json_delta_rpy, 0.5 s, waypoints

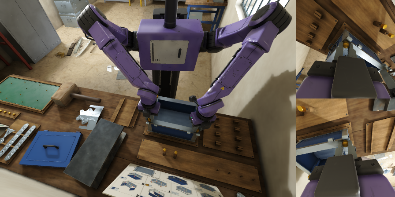R 448 -80 136, 0 0 -100, -22 -98 0, 18. L 489 153 137, 0 0 -100, 29 -96 0, 18. Base. Camera 815 -25 765, -62 -10 -78, -10 99 -4

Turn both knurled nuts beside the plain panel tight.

{"right": {"position": {"x": 1.6, "y": 4.2, "z": 0.0}, "rotation": {"roll": 0.0, "pitch": 0.3, "yaw": -40.6}, "grip": 0.29}, "left": {"position": {"x": -0.4, "y": 4.0, "z": 0.0}, "rotation": {"roll": 0.1, "pitch": 0.1, "yaw": -40.1}, "grip": 0.30}}
